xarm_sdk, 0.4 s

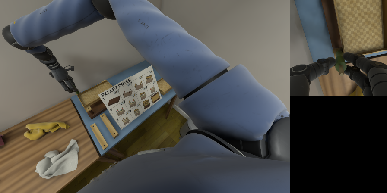R 746 310 952, -4 -3 -100, -99 -12 4, 14, tips 0 -19 176, 15 20 178, -15 15 177. Base. Camera 128 -25 1479, 57 -20 -80, -33 -94 0
arm.set_servo_cartesian([745.8, 309.6, 952.2, 177.5, -1.4, -82.9])
arm.set_gripper_position(75)
arm.move_thumb(0.0, -18.7, 176.1)
arm.move_index(15.2, 19.9, 178.0)
arm.move_middle(-15.2, 14.7, 176.8)
base.move(0.0, 0.0, 0.0)

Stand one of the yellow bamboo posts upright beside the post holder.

arm.set_servo_cartesian([745.9, 309.6, 952.7, 177.5, -1.4, -82.9])
arm.set_gripper_position(206)
arm.move_thumb(0.0, -30.7, 176.1)
arm.move_index(15.2, 29.2, 177.6)
arm.move_middle(-15.2, 28.8, 177.9)
